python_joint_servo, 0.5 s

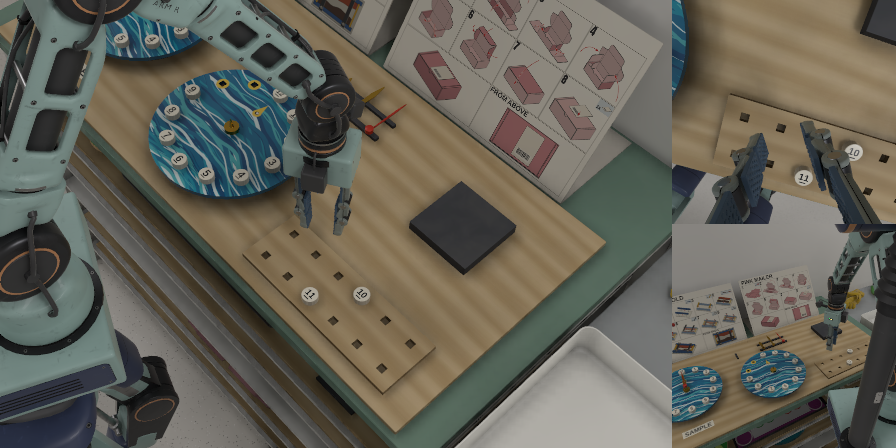R joints -16 24 -9 121 7 36 -52, 429 59 110, -1 0 -100, 81 -58 -1, 38. Torso joints 428. Base. Camera 187 -651 1192, 20 53 -83, 94 -35 0
arm.servo_j([-0.276, 0.422, -0.155, 2.115, 0.118, 0.622, -0.913])
arm.gripper.move(0.038)
torso.move(0.428)
base.move(0.000, 0.000, 0.000)

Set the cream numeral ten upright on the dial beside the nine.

arm.servo_j([-0.034, 0.546, -0.148, 2.033, 0.133, 0.579, -1.154])
